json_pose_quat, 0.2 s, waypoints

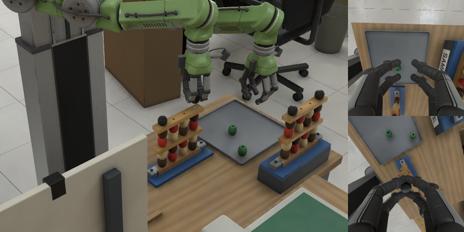R 471 63 210, 0 1 -100, 90 -44 0, 0, tips 19 -5 146, 18 4 146, -18 4 145, -18 -6 145. L 509 293 140, 0 0 -100, 100 1 0, 22, tips 19 19 147, 18 -19 146, -18 -19 147, -18 19 146. Base. Camera 1361 -853 1019, -60 57 -57, 67 74 3
{"right": {"position": [0.471, 0.063, 0.210], "rotation": [0.001, -0.849, -0.529, -0.003], "gripper": 0.000, "thumb": [0.019, -0.005, 0.146], "index": [0.018, 0.004, 0.146], "middle": [-0.018, 0.004, 0.145], "ring": [-0.018, -0.006, 0.145]}, "left": {"position": [0.509, 0.293, 0.140], "rotation": [0.000, -0.705, -0.709, 0.000], "gripper": 0.022, "thumb": [0.019, 0.019, 0.147], "index": [0.018, -0.019, 0.146], "middle": [-0.018, -0.019, 0.147], "ring": [-0.018, 0.019, 0.146]}, "base": [0.000, 0.000, 0.000]}

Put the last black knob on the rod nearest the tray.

{"right": {"position": [0.471, 0.063, 0.204], "thumb": [0.019, 0.019, 0.131], "index": [0.018, -0.031, 0.122], "middle": [-0.018, -0.030, 0.122], "ring": [-0.018, 0.027, 0.123]}, "left": {"position": [0.509, 0.292, 0.138], "rotation": [-0.001, -0.703, -0.711, 0.001], "gripper": 0.021, "thumb": [0.019, 0.018, 0.147], "index": [0.018, -0.018, 0.146], "middle": [-0.018, -0.018, 0.147], "ring": [-0.018, 0.018, 0.146]}}
